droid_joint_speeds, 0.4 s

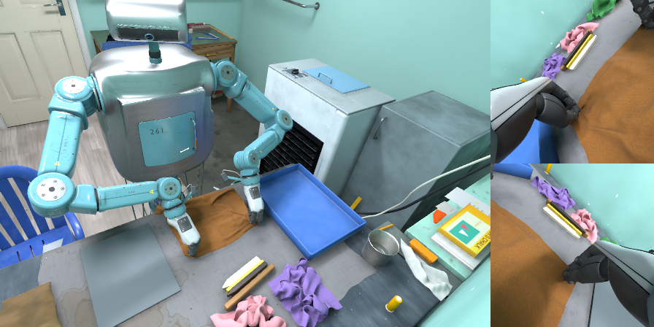R joints 73 28 -101 112 22 -77 94, 458 -65 16, 3 1 -100, 100 7 3, 0, tips 16 47 125, 23 51 126, 7 46 125. L joints 41 47 -64 122 16 -74 62, 446 175 16, 2 2 -100, -99 11 -2, 0, tips 14 -48 120, 20 -54 125, 4 -51 123. Torso joints 299. Base. Camera 945 -253 814, -62 46 -64, 53 84 9

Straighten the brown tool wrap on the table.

[0.07, 0.02, 0.04, 0.10, 0.08, -0.08, -0.01, 1.00, 0.000, 0.000, 0.000, 0.000, 0.000, 0.000, 0.000, 0.000, 0.000, 0.06, 0.02, 0.05, 0.09, 0.09, -0.10, -0.02, 1.00, -0.006, 0.051, 0.025, 0.003, -0.034, 0.020, -0.002, -0.009, 0.008, -0.001, 0.000, 0.000, 0.000]
